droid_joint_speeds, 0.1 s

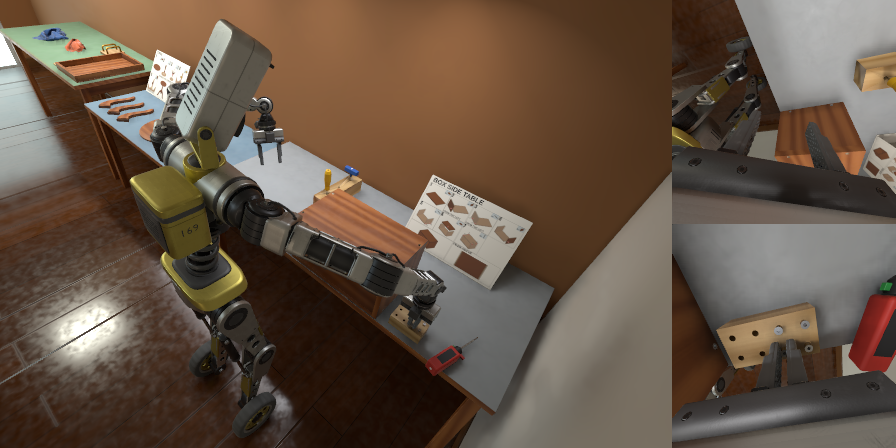R joints 72 67 -113 63 -77 52 -11, 401 -535 798, 0 0 -100, 8 -100 0, 9. L joints 97 60 -100 101 -67 81 103, 418 233 1033, -14 -32 -94, 91 -42 0, 60. Torso joints 477. Base. Camera -301 -732 1780, 58 48 -66, 70 -71 9

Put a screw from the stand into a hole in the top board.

[0.28, 0.23, 0.02, 0.34, -0.22, 0.23, 0.17, 0.94, 0.00, 0.02, 0.00, 0.02, 0.00, 0.00, 0.00, 0.45, 0.000, 0.000, 0.000, 0.00]
